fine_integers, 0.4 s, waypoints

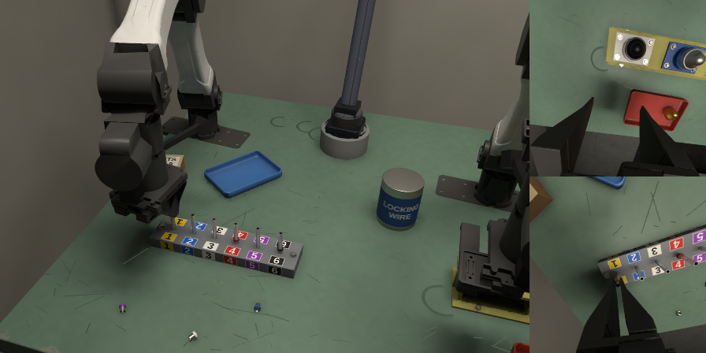R 381 -183 61, -1 -1 -100, 3 100 -1, 9. L 397 295 120, -4 -1 -100, -5 100 -1, 75. Camera 899 188 577, -75 -31 -59, -38 92 0
38107,-18273,6131,-520,-31279,97,890,39734,29459,11955,727,-31044,197,7500

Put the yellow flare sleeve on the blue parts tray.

34608,-17271,9500,-461,-31545,26,564,39735,29455,11956,726,-31044,197,7500
